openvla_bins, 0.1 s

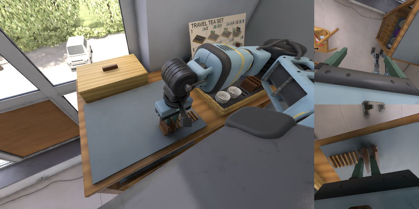R 54 65 440, 0 63 77, -89 35 -28, 19. L -488 89 123, 0 63 78, 87 -39 31, 110. Base. Head -30 51. Camera 444, 0 -63 -78

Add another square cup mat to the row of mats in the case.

128 128 128 128 129 129 1 128 128 128 128 128 128 255 128 128 128 128 128
